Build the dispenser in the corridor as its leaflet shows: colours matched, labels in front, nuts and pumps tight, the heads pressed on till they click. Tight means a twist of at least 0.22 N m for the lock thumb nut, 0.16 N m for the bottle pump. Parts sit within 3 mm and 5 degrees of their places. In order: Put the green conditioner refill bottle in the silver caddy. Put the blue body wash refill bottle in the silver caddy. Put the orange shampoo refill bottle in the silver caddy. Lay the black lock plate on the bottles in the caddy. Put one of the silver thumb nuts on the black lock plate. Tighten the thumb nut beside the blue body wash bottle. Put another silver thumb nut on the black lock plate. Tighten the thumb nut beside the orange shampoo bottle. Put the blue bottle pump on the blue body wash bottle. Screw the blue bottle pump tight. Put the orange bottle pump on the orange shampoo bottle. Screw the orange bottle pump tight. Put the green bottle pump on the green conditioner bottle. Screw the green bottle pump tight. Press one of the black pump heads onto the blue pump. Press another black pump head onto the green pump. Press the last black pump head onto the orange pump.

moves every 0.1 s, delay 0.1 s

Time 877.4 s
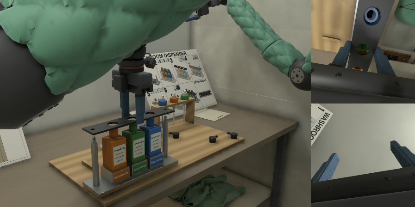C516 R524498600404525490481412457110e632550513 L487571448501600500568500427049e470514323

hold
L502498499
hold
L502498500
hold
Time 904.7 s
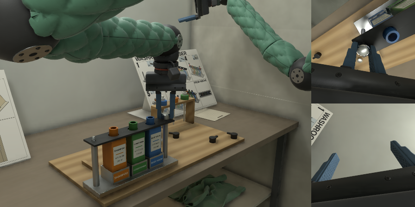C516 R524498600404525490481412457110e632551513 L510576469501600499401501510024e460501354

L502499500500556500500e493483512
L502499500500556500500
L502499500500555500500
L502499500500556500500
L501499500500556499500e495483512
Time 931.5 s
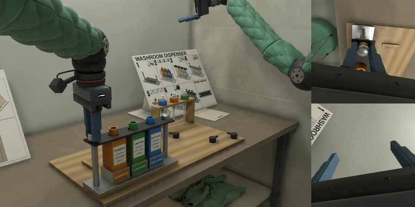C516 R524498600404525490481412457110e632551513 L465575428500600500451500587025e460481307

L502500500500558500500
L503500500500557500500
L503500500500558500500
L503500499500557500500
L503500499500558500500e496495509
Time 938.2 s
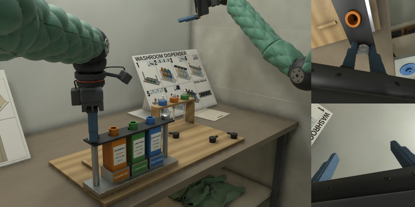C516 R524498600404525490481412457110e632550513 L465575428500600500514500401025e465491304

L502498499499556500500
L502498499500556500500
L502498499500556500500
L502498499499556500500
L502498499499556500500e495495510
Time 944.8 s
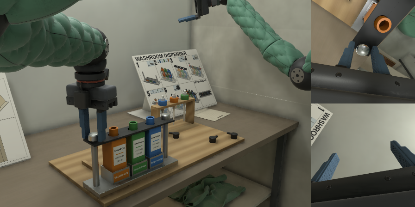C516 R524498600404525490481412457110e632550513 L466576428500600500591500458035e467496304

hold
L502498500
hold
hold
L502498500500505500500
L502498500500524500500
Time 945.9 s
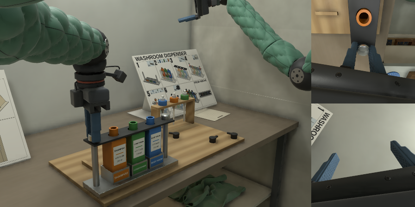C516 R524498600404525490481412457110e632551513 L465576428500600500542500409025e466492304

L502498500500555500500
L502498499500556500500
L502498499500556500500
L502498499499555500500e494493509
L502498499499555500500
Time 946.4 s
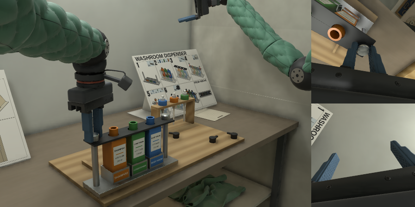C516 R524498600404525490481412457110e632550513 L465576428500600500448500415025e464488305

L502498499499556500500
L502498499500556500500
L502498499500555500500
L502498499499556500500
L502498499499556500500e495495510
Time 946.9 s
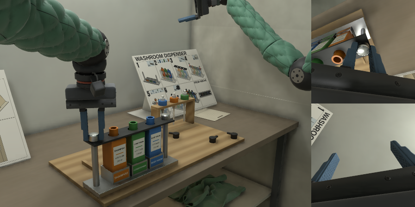C516 R524498600404525490481412457110e632550513 L466576428500600500400500495025e462485306

L502498499499555500500
L501498499500555500500
L501498499500554500500
L501498499499556500500e495495509
L501498499499555500500
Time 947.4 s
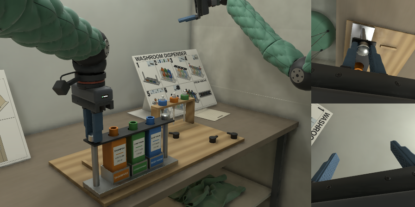C516 R524498600404525490481412457110e632550513 L466576428500600500441500581025e461481307

L501498499500556500500
L501498499500556501500
L501498499500556501500
L501498500500556500500e495494510
L501498500500556500500
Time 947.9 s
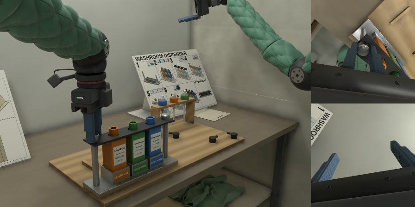C516 R524498600404525490481412457110e632550513 L466576428500600500534500594025e459478308

L501498500500556500500
L501498500500550500500
L501498500500533500500
hold
hold
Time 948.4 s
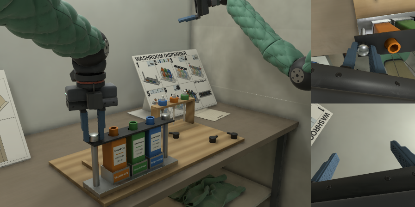C516 R524498600404525490481412457110e632550513 L466576428500600500593500536025e458475310

L501498500500500500515
L502498500500500500510
hold
L502498500
hold
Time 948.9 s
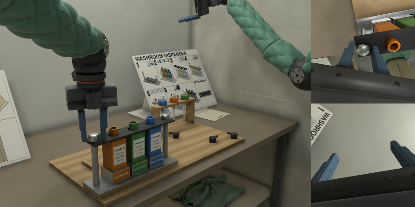C516 R524498600404525490481412457110e632550513 L466576428500600500594500534035e458475310

L501498500500486500500
L501498500500465500500
L502499499500450501500e500506505
L502499499500445501500
L502498500500444500500
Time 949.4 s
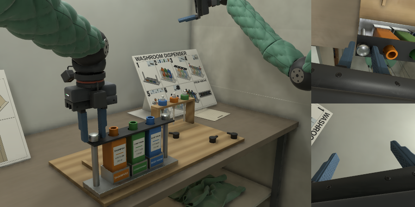C516 R524498600404525490481412457110e632550513 L466576428500600500573500569035e459476309

L501499500500445500500
L501499500500445500500
L501498500500446500500e500507506
L502498500500444500500
L501498500500444501500
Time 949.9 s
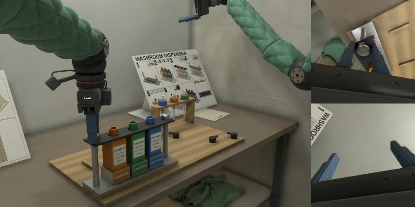C516 R524498600404525490481412457110e632550513 L466576428500600500484500599035e460479308

L502499500500444500500
L502499500500444500500
L502498500500445500500
L502498500500446500500e501508505
L501498500500445500500
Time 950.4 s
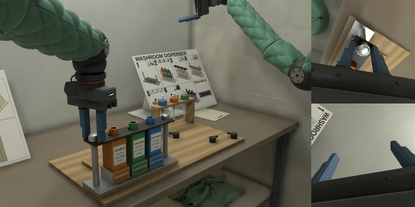C516 R524497600404525490481412457110e632550513 L466576428500600500408500540035e461483307

L501499500500444500500
L502499499500444500500
L502499500500444500500e502510504
L501498500500444501500
L501498500500445501500
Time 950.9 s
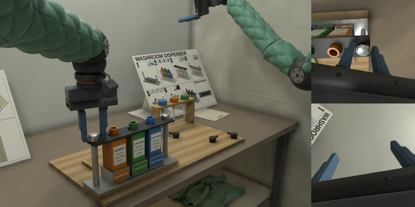C516 R524498600404525490481412457110e632550513 L466576428500600500416500446035e463486306

L502498500500444500500
L502499500500445500500e502510504
L501499500500445500500
L501498499500444500500
L502498499500444500500
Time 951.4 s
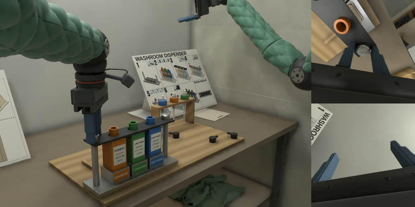C516 R524498600404525490481412457110e632550513 L466576428500600500497500400035e465490305

L502498500500444501500e503512504
L501498501500445501500
L501499500500445500500
L501499500500459500500e502509504
L502499500500480501500
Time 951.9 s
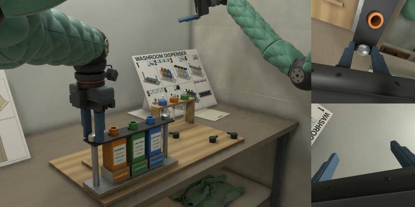C516 R524498600404525490481412457110e632550513 L465576428500600500582500443035e467495304

hold
L502498500500500500465
hold
hold
hold
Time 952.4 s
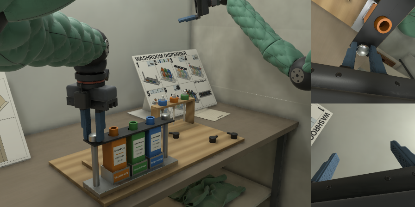C516 R524498600404525490481412457110e632550513 L466576428500600500591500458025e467495304

hold
L502498500500513500500
L502498500500534500500
L502498500500550500500
L502498499500556500500e494493507
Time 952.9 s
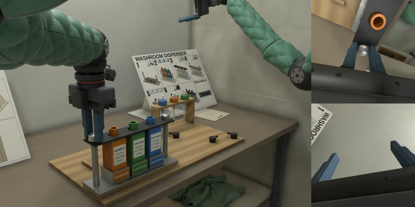C516 R524497600404525490481412457110e632550513 L466576428500600500567500426025e466494304

L502498499500556500500
L501498500500556500500
L501498500500556500500
L501498500500556500500e495494508
L501498500500556500500
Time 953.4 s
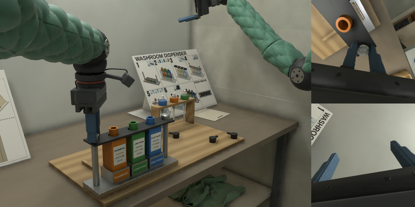C516 R524497600404525490481412457110e632551513 L466576428500600500485500401025e465491305

L501498500500556500500
L502498500500556500500
L502498500500556500500e495494509
L502498500500556500500
L502498500499555500500
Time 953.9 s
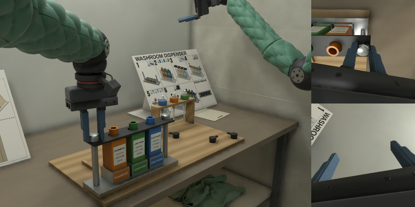C516 R524498600404525490481412457110e632550513 L466576428500600500409500458025e463486306

L502498500499555500500
L502498500500555500500
L502498500500555500500e495494508
L502498500500555500500
L502498500500556500500
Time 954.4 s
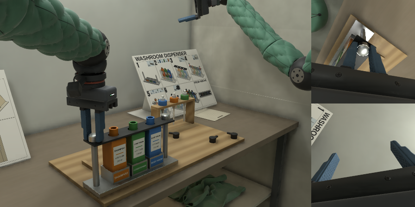C516 R524498600404525490481412457110e632550513 L466576428499600500414500551025e461483307

L502498500500556500500
L502498500500555500500
L502498500499555500500e495495509
L502498500499555500500
L502498500500555500500
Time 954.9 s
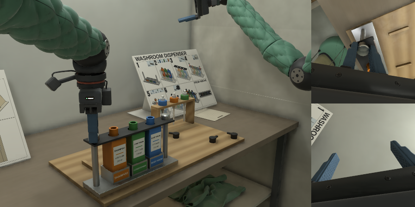C516 R524498600404525490481412457110e632550513 L466576428500600500496500600025e460479308

L502498500500555500500
L502498500500555500500
L502498500500556500500e496495508
L502498500500555500500
L502498500500542500500
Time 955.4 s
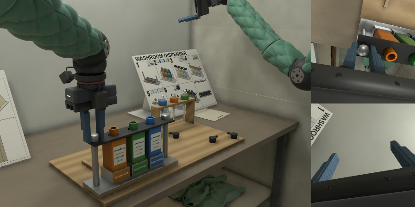C516 R524497600404525490481412457110e632550513 L466576428500600500586500550025e458475310

L502498500500520500500
hold
hold
L502498500500500500514
L502498500500500500511
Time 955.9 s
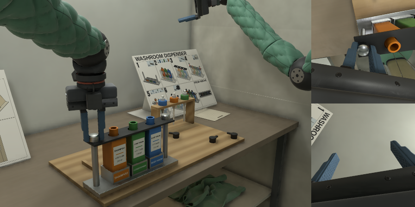C516 R524498600404525490481412457110e632550513 L466576428500600500594500534025e458475310

hold
hold
hold
L501499499500486500500
L501499499500465500500
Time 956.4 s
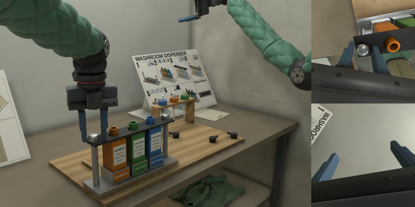C516 R524498600404525490481412457110e632550513 L466576428500600500594500535036e458475310

L501499500500450500500e500507505
L501498500500445500500
L501498500500444500500
L502498499500444500500
L502499500500444501500e501509504
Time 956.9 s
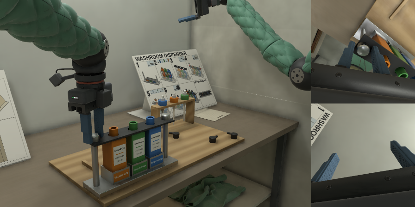C516 R524498600404525490481412457110e632550513 L465576428500600500531500595036e459478309

L501498500500445501500
L501499500500444500500
L501498500500445500500
L502499500500445500500e500507506
L502498500500444500500
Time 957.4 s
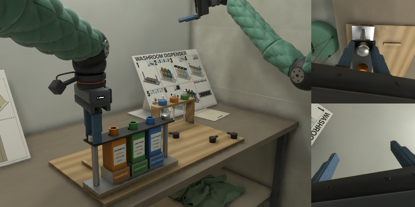C516 R524498600404525490481412457110e632550513 L465576428500600500439500579036e461481307

L502498500500445500500
L502499500500445500500
L502499500500444500500
L501498500500444500500
L501498500500445500500e501508505
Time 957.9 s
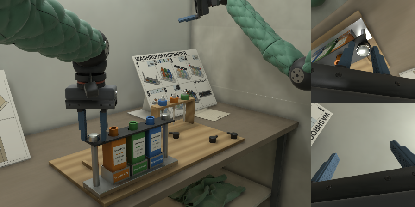C516 R524498600404525490481412457110e632550513 L466576428500600500400500493036e462484307

L502499500500444500500
L501498500500444501500
L502498500500445500500
L501498499500444500500
L501499499500444500500e502510504
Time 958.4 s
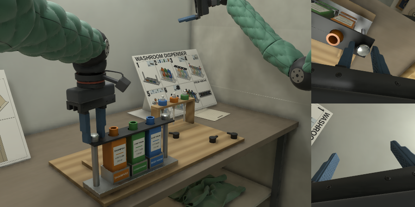C516 R524498600404525490481412457110e632550513 L466576428500600500450500413036e464488306

L501499500500444501500
L502498500500445501500
L502498500500446500500
L501498500500445500500e503510504
L501499500500445500500
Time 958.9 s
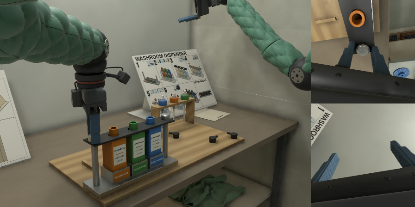C516 R524498600404525490481412457110e632551513 L466576428500600500545500411036e466492304

L502499500500446501500
L502499500500458501500
L502498500500478500500
hold
L501499500500500500464
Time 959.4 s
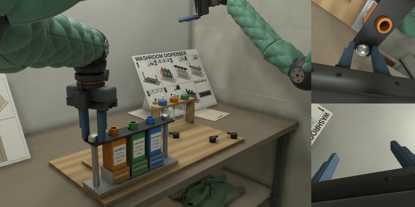C516 R524498600404525490481412457110e632550513 L466576428501600500591499459036e468496304

hold
hold
L502498500
hold
L502498500500514501500
L502498500500534501500e495495507
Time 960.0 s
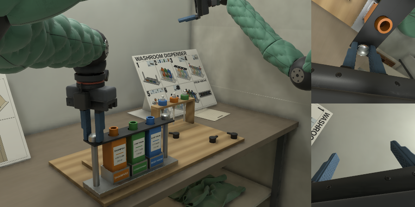C516 R524498600404525490481412457110e632550513 L466576428500600500591499458024e468496304

L502498500500549500500
L502498500500554500500
L502498500500555499500
L502498500500554499500
L502498500500555500500e494493508
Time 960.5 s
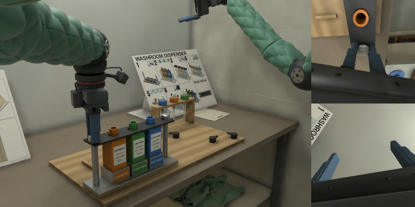C516 R524498600404525490481412457110e632550513 L465576428500600500535500406024e466492305

L502498500500555500500
L502498500500553500500
L502498499500554500500
L502498499500555500500
L502498499499554500500e494493509
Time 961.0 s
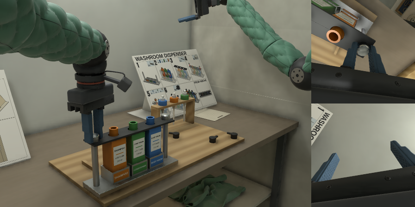C516 R524498600404525490481412457110e632550513 L465576428500600500443500418024e464488305

L502498499499554500500
L502498500499554500500
L502498500500553500500
L502498499500555500500
L502498499500555500500
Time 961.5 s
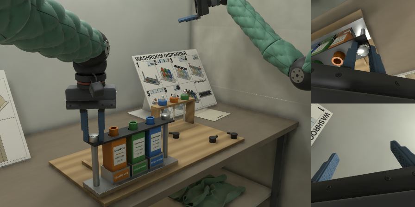C516 R524498600404525490481412457110e632550513 L466577428500600500400500498024e462484307

L502498499499554500500e495495509
L501498499499555500500
L501498500499554500500
L501498499500546500500
L501498499500536500500
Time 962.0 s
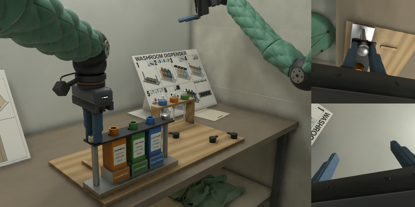C516 R524498600404525490481412457110e632550513 L466577428500600500441500581024e461481308

L501498499499527500500
L501498500499523500500
L501498500500523500500e496497510
L501498500500523500500
L501498500500521501500
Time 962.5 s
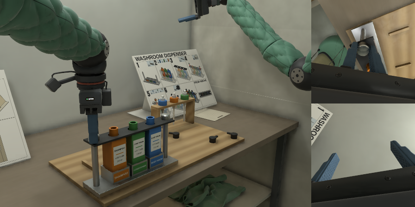C516 R524497600404525490481412457110e632550513 L466577428500600500489500599024e460479308

L501498500500494500500
hold
hold
hold
hold
